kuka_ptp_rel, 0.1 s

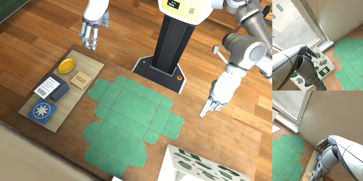R joints 77 64 -37 106 -109 98 -129, 598 -204 447, 0 0 -100, 100 0 0, 104, tips 9 -10 133, 25 112 135, 7 113 135, -11 113 131. L joints 53 61 -28 126 58 -100 59, 619 272 372, 0 0 -100, -100 0 0, 74, tips 9 10 133, 17 -112 134, 6 -47 80, -10 -44 71. Torso joints 753. Base. Camera 1016 106 989, -45 -13 -88, -44 89 9

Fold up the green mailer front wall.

R: PTP_REL {A1 0.05, A2 -0.01, A3 0.01, A4 -0.08, A5 0.03, A6 0.02, A7 -0.06}
L: PTP_REL {A1 0.28, A2 -0.50, A3 -0.78, A4 -0.66, A5 0.69, A6 1.08, A7 -1.68}
L: GRIP(73.9)
